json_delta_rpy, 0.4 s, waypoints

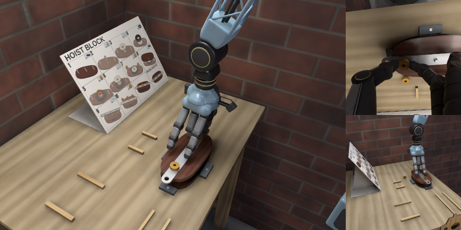R 593 110 77, 0 0 -100, -14 99 0, 22, tips 0 -23 175, 30 107 171, 0 23 178, -30 112 168. Camera 160 645 688, 56 -54 -63, -68 -73 2

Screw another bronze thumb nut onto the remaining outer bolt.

{"arm": {"position": {"x": -0.8, "y": -1.6, "z": 1.1}, "rotation": {"roll": 0.0, "pitch": -0.2, "yaw": -53.8}, "grip": 0.05, "thumb": {"thumb_x": 0.0, "thumb_y": 6.7, "thumb_z": -1.9}, "index": {"index_x": 0.0, "index_y": 1.7, "index_z": -1.4}, "middle": {"middle_x": 0.0, "middle_y": -12.5, "middle_z": -4.4}, "ring": {"ring_x": 0.0, "ring_y": -11.5, "ring_z": 6.7}}}
